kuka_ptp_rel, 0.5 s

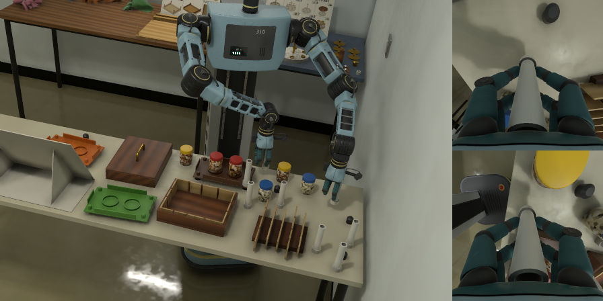R joints 72 3 -111 87 71 -68 95, 349 59 68, 0 0 -100, 100 -6 0, 18, tips 19 -17 130, 19 17 130, -19 10 128, -19 -10 128. L joints 51 31 -57 57 -123 79 -14, 562 284 71, 1 -1 -100, 84 -55 1, 16, tips 18 16 130, 19 -16 131, -19 -7 127, -19 6 127. Torso joints 799. Base. Camera 1971 -401 1247, -81 16 -56, 13 99 9

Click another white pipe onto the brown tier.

R: PTP_REL {A1 9.52, A2 13.10, A3 5.25, A4 17.57, A5 6.00, A6 -6.19, A7 4.12}
R: GRIP(2.4)
R: SET_thumb({thumb_x 0.0, thumb_y 4.2, thumb_z -1.2})
R: SET_index({index_x 0.0, index_y -7.4, index_z -3.1})
R: SET_middle({middle_x 0.0, middle_y -6.7, middle_z -2.5})
R: SET_ring({ring_x 0.0, ring_y 7.2, ring_z -2.5})
L: PTP_REL {A1 -4.40, A2 10.35, A3 6.93, A4 29.86, A5 2.00, A6 14.55, A7 24.76}
L: GRIP(1.6)
